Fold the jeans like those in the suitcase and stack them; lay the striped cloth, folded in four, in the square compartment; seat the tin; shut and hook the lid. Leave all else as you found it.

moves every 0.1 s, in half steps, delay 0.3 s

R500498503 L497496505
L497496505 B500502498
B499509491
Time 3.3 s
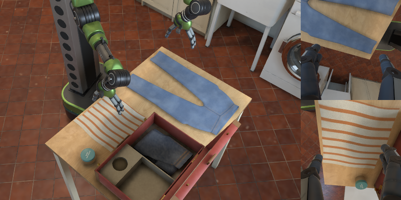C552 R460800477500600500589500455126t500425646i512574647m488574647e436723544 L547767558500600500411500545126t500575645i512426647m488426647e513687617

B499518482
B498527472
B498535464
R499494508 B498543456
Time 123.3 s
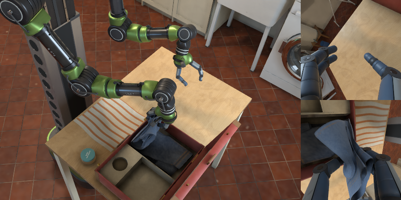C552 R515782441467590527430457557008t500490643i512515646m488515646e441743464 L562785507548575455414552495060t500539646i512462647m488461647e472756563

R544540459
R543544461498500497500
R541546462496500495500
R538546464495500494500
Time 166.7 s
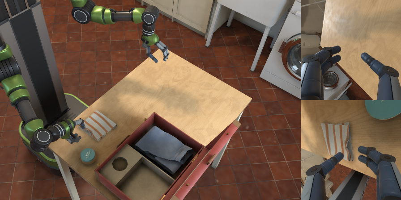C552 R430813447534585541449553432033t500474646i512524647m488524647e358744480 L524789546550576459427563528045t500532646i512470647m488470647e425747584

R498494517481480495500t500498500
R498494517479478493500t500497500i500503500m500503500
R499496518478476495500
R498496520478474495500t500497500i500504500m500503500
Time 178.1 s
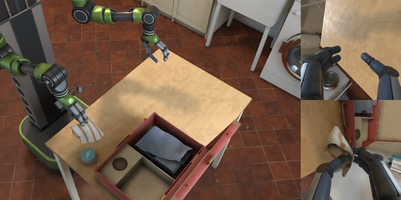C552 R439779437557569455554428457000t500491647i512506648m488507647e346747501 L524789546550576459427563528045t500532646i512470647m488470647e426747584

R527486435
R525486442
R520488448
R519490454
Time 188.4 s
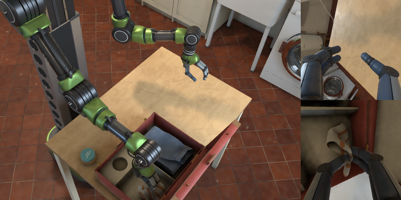C552 R512803380533590473570457443000t500491647i512506648m488507647e440738441 L574800525550576459427563527045t500532646i512470647m488470647e476758563

R464546529507500509500
R470540524511500514500
R477532519511500514500
R484524512510500513500
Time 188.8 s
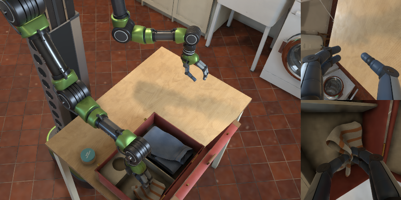C552 R505811385536589471568454444000t500491647i512506648m488507647e432745448 L574800525550576459427563527045t500532646i512470647m488470647e476758563

R487518510509500511500
R492512506509500511500
R494508505507500509500
hold
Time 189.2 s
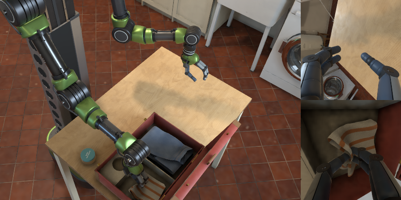C552 R501817389529593476571462441000t500491647i512506648m488507647e432745448 L574800525550576459427563527045t500532646i512470647m488470647e476758563

hold
hold
hold
hold
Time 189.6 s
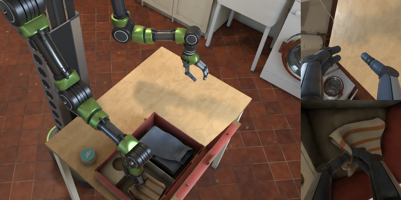C552 R500819390525595480573468440000t500491647i512506648m488507647e435743446 L574800525550576459427563527045t500532646i512470647m488470647e476758563

hold
hold
hold
hold
L498498501
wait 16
R497494502
R494490502
R490486503500502497500
R487482506500504497500
R483478508499506496500
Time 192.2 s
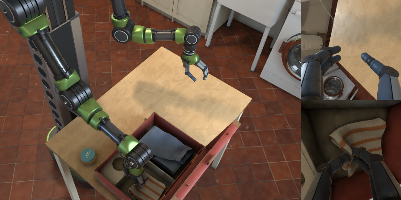C552 R500819390524595480573469440000t500491647i512506648m488507647e435743446 L574800525550576459427563527045t500532646i512470647m488470647e476758563

R482480509
R483482508500504497500
R485488507
hold
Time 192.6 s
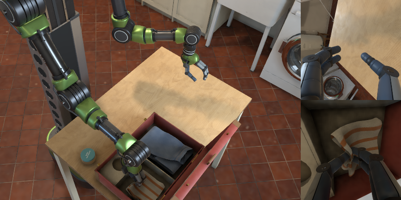C552 R498817390525595480572468438000t500491647i512506648m488507647e433745447 L574800525550576459427563527045t500532646i512470647m488470647e476758563

hold
hold
hold
R500502500t500521489i500484492m500484493
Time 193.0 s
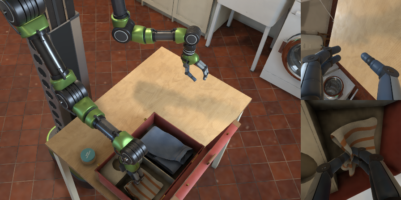C552 R496815391526594480571467437000t500491647i512506648m488507647e430746449 L574800525550576459427563527045t500532646i512470647m488470647e476758563

R503504498497502500500t500524487i500481490m500481491
R506504495t500517491i500488493m500487494
R508504494t500507496i500496497m500495497
R508502494t500492499i500510499m500509499
R508500494t500498499i500503499m500503499
R506498495t500489500i500511500m500511500
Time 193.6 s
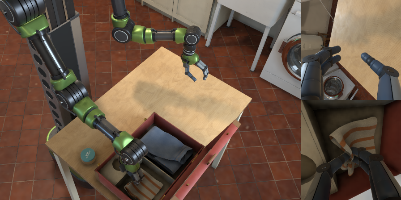C552 R496815391526594479570467437000t500491646i512506647m488507647e430746449 L574800525550576459427563527045t500532646i512470647m488470647e476758563

R505496496t500495500i500505500m500505500
R505494496t500490500i500510500m500510500
R502492496t500496500i500504500m500504500
R502492496499500498500t500493500i500508500m500508500
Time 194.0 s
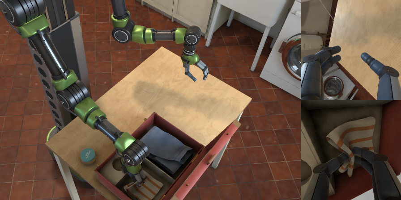C552 R498816390526594478570466437009t500487645i512512646m488512646e432745448 L574800525550576459427563527045t500532646i512470647m488470647e476758563

R500490497t500496500i500505500m500504500
R500486500498500497500t500494500i500507500m500507500
R498480501i500504500m500504500
R495472504496500495500t500496500i500504500m500504500
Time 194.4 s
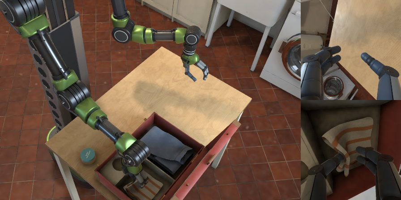C552 R499815389526594478570466437025t500478645i512520646m488520646e433745447 L574800525550576459427563527045t500532646i512470647m488470647e476758563

R491466507495500494500
R484458512491500489500
R478450517488500484500
R469444525485500481500
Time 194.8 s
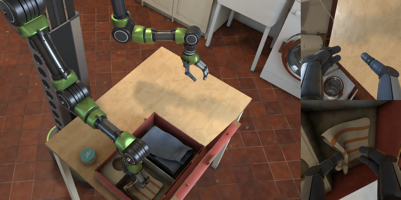C552 R499812389527593477569464437038t500472645i512527646m488527646e432745448 L574800525550576459427563527045t500532646i512470647m488470647e476758563

R462440530483500478500
R461444531484500480500
R462452530485500481500
R469464525489500486500
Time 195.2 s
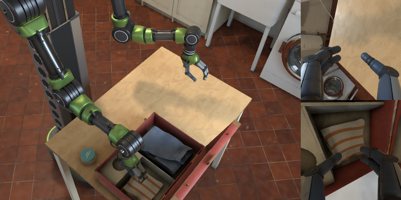C552 R496805391534590472567456440040t500471645i512528646m488528646e425750454 L574800525550576459427563527045t500532646i512470647m488470647e476758563

R477476519493500491500
R486486511
R492492506498500497500
hold
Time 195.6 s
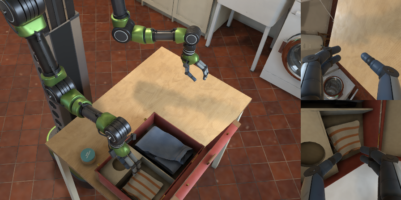C552 R491797396543583464561444444040t500471645i512528646m488528646e415755463 L574800525550576459427563527045t500532646i512470647m488470647e476758563

hold
hold
hold
R489500506495492504500t500499500i500501500m500502500
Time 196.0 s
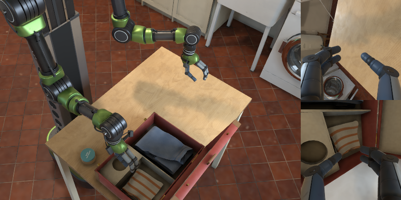C552 R489795397545581463560442445040t500471645i512528646m488528646e412756465 L574800525550576459427563527045t500532646i512470647m488470647e476758563

R482498509492484506500t500497500i500503500m500503500
R474498513489478512500
R470498514487476513500t500497500i500504500m500503500
R468498515487474513500
R467498516487472513500t500497500i500503500m500504500
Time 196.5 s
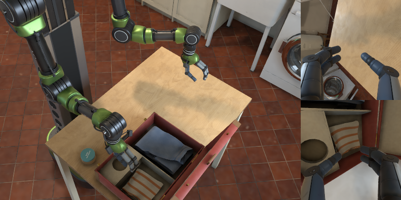C552 R488795397545581463563442448042t500470645i512529646m488529646e411756466 L574800525550576459427563527045t500532646i512470647m488470647e476758563

R465498517487470516500t500497500m500503500
R464498519487470516500t500496500i500504500m500504500
R462498520487468518500
R462498520487468518500t500496500i500504500m500504500
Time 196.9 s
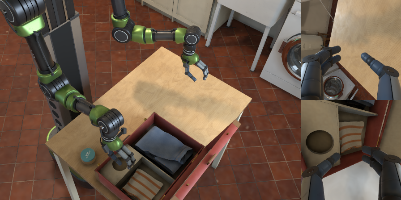C552 R484795400545582464573443462049t500467645i512533646m488532646e408757469 L574800525550576459427563527045t500532646i512470647m488470647e476758563

R459498520485466520500
R458500521486464521500t500496500i500504500m500504500
R453500522486462521500
R453500522487460523500t500496500i500504500m500504500
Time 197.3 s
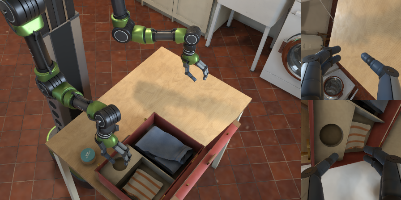C552 R478795403543583465583448480057t500463645i512536646m488536646e404758473 L574800525550576459427563527045t500532646i512470647m488470647e476758563

R452502523489460524500i500503500
R453502522490460526500t500496500i500504500m500504500
R453506522493460526500
R453506522493460526500t500496500i500504500m500504500
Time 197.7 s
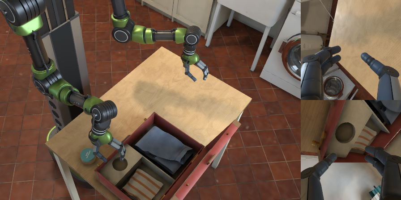C552 R471795406540586468591458502064t500459645i512540646m488540646e399759477 L574800525550576459427563527045t500532646i512470647m488470647e476758563

R453510522496460527500
R453510522498460527500t500497500i500504500m500504500
R453512522501460527500t500497500
R455512521503462526500t500496500i500504500m500504500
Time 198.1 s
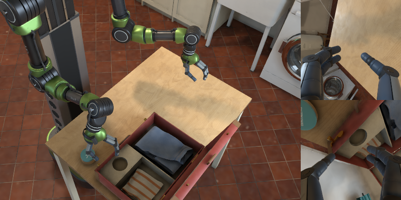C552 R464796410535590472593472524072t500455645i512544646m488544646e394759481 L574800525550576459427563527045t500532646i512470647m488470647e476758563

R455512521503464526500
R458514521503464523500t500497500i500503500m500503500
R461518521505466522500
R462522520507468522500t500498500i500503500m500503500
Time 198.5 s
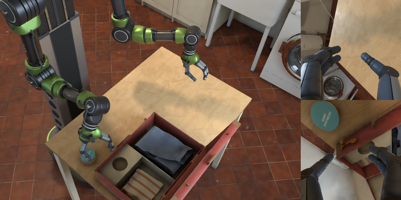C552 R456798413526594479588485545080t500451645i512548646m488548646e390758484 L574800525550576459427563527045t500532646i512470647m488470647e476758563

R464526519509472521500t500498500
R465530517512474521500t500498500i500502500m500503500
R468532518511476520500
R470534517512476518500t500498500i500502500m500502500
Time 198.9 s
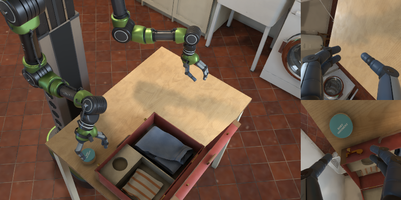C552 R450801416518597486579495561086t500448646i512551646m488551647e386758487 L574800525550576459427563527045t500532646i512470647m488470647e476758563

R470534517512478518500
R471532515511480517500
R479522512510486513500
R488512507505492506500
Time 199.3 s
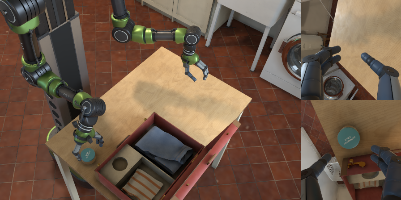C552 R445806419508600494570499571090t500446646i512553647m488553647e385758488 L574800525550576459427563527045t500532646i512470647m488470647e476758563

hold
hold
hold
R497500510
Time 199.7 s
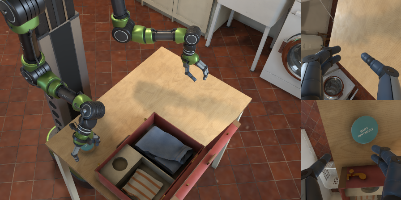C552 R441810421500600500564500577091t500445646i512554647m488554647e385758489 L574800525550576459427563527045t500532646i512470647m488470647e476758563

R495500519
R492502529
R492502535
R492504537500500500500
R491508540
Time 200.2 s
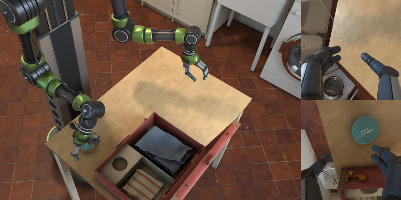C552 R441810423500600500563500577091t500445646i512554647m488554647e384757489 L574800525550576459427563527045t500532646i512470647m488470647e476758563

R491512543
R490518542t500501500i500499500m500499500
R490524539
R491530530t500503500i500498500m500497500
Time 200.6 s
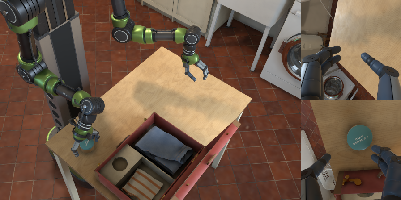C552 R440811428500600500563500577091t500445646i512554647m488554647e380757491 L574800525550576459427563527045t500532646i512470647m488470647e476758563

R493534521t500504500i500497500m500497500
R496536514t500503500i500497500m500497500
R498534507t500504500i500496500m500496500
R498532504t500510500i500492500m500492500
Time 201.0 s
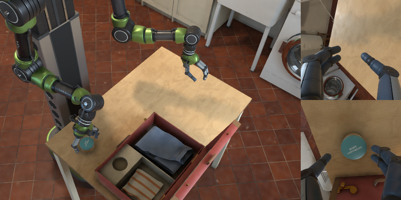C552 R439815434500600500563500577089t500446646i512553647m488553647e375756492 L574800525550576459427563527045t500532646i512470647m488470647e476758563

R498522501t500501500i500499500m500499500
Rt500497500
Rt500495500
hold
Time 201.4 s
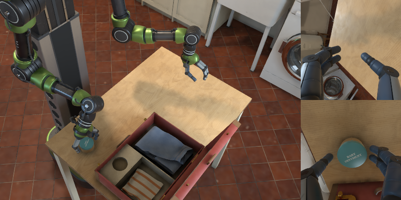C552 R438820436500600500563500577078t500452646i512548646m488548647e375756492 L574800525550576459427563527045t500532646i512470647m488470647e476758563

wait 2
Rt500508500i500491500m500491500
Rt500512500i500488500m500488500
Rt500512500i500488500m500488500
Rt500512500i500489500m500489500
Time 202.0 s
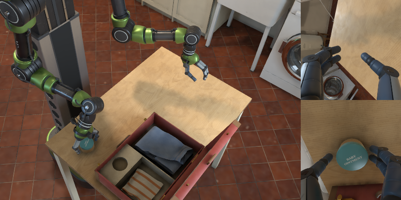C552 R438822436500600500563500577082t500450646i512549646m488548647e375756492 L574800525550576459427563527045t500532646i512470647m488470647e476758563

Rt500502500i500498500m500498500
Rt500506498i500495499m500496499
Rt500511498i500491499m500492499
Rt500513498i500490499m500490499
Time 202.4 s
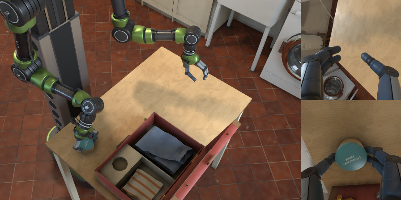C552 R438822436500600500563500577058t500462646i512537647m488537647e375756492 L574800525550576459427563527045t500532646i512470647m488470647e476758563

R500490500t500514497i500488498m500488498
R502476499
R505460496t500514498
R508452494t500513498
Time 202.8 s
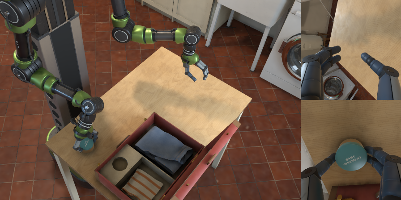C552 R438822436500600500563500577057t500463645i512537647m488536647e375756492 L574800525550576459427563527045t500532646i512470647m488470647e476758563

R511446491
R514446489
R520444487
R525442483
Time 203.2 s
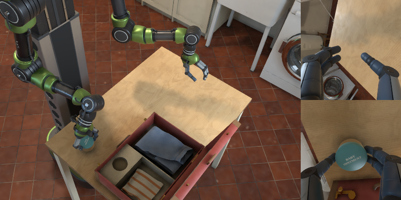C552 R439816435500600500563500577057t500463645i512537646m488536646e375756492 L574800525550576459427563527045t500532646i512470647m488470647e476758563

R531442478
R536444474
R545448469
R551454464
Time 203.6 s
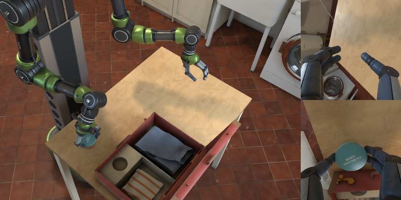C552 R443807433500600500563500577057t500463645i512537646m488536646e378757490 L574800525550576459427563527045t500532646i512470647m488470647e476758563

R556464461
R560472460
R563480457
R563484457
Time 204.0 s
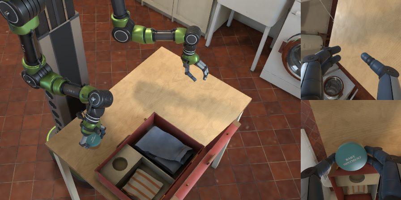C552 R450799428500600500563500577057t500463645i512537646m488536646e387758485 L574800525550576459427563527045t500532646i512470647m488470647e476758563

R562488459
R560490460
R556494461
R553500463
